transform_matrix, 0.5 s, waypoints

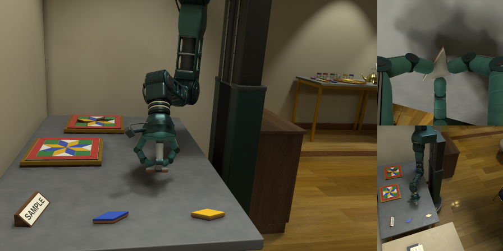R 239 300 43, -1 0 -100, -11 -99 0, 23, tips 0 -19 135, 17 10 135, -17 10 136. Base. Camera 420 1167 419, -28 -92 -27, -96 27 7
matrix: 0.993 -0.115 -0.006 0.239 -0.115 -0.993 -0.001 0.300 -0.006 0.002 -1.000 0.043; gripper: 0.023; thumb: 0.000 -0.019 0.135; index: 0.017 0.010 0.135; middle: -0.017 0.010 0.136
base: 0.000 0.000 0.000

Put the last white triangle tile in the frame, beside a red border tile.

matrix: 0.892 -0.452 0.002 0.359 -0.452 -0.892 -0.001 0.231 0.002 0.000 -1.000 0.044; gripper: 0.008; thumb: 0.000 -0.014 0.133; index: 0.010 0.007 0.131; middle: -0.010 0.006 0.131
base: 0.000 0.000 -0.001
